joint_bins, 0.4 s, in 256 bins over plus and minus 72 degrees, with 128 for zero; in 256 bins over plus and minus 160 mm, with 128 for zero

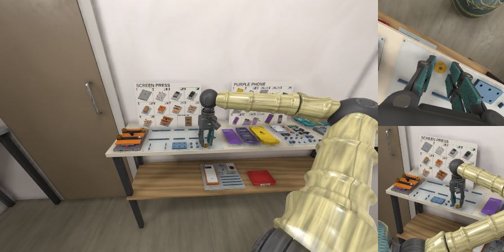R joints 169 72 22 124 -70 -89 59, 533 -442 40, 0 0 -100, 35 94 1, 33. Torso joints 410. Base. Head -35 28. Camera 125 -53 434, 72 -50 -48, -57 -82 0

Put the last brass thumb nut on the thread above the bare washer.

124 131 132 129 126 126 130 75 127 128 128 128 128 128
